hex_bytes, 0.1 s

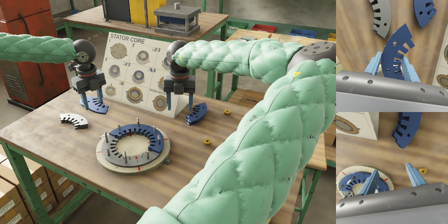R 27 570 885, -1 100 -1, 99 0 -13, 66. L -303 568 920, -1 100 1, 76 0 65, 49. Base. Camera 677, -2 56 83, 100 3 0

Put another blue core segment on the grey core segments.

8DC89B82D7FF7EC8E465568E7C581180D7FB8DEA43800800800
